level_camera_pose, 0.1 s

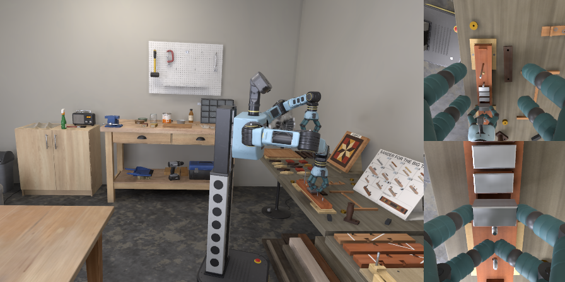R 610 584 1537, 0 100 0, 100 0 6, 34, tips 19 -24 131, 19 26 131, -19 6 125, -19 -6 125. L 630 312 1824, 0 100 0, 100 0 6, 51, tips 19 33 131, 19 -34 131, -19 -33 131, -19 33 131. Base. Camera 660, 1 21 98, 100 -4 0
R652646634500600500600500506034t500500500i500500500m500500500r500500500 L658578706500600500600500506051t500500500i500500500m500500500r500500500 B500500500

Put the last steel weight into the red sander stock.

R652647634500600501600500506019t500518495i500473490m500495497r500505497
